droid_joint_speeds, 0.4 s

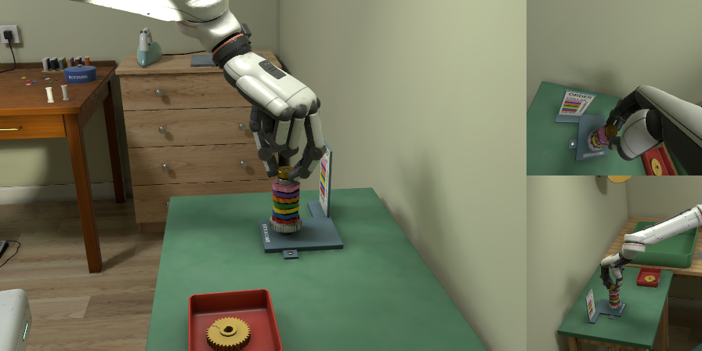R joints -21 6 98 -57 71 55, 633 105 134, 1 1 -100, 77 -64 0, 17, tips 15 48 175, 34 86 177, 9 87 177, -14 59 80, -31 59 73. Torso joints 321. Base. Camera 393 -659 454, 24 89 -39, 97 -26 -1

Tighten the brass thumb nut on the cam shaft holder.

[-0.11, 0.45, -0.58, -0.45, 1.17, 0.53, 1.00, 0.005, -0.005, 0.003, 0.000, 0.003, 0.001, 0.001, 0.005, 0.003, -0.002, 0.005, -0.003, 0.000, 0.000, 0.000, 0.000, 0.000, 0.000, 0.000]
